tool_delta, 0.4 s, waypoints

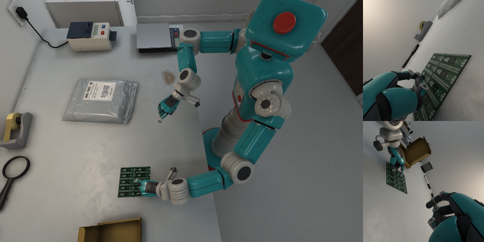R -36 575 318, -30 94 -18, -60 -33 -73, 34, tips 10 0 73, 10 61 74, 4 29 49, -6 27 44, -14 26 40. L -104 684 101, -34 94 6, 93 35 -14, 0, tips 21 -51 63, 18 -71 81, 4 -27 42, -7 -25 39, -15 -25 36. Camera 687, 4 88 47, 100 -4 0

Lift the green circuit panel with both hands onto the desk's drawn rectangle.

R500500499500500500501t500500500i500500500m501500500r500500500l500500500 L517498421500500500500t501500499i501499499m500500500l500500500
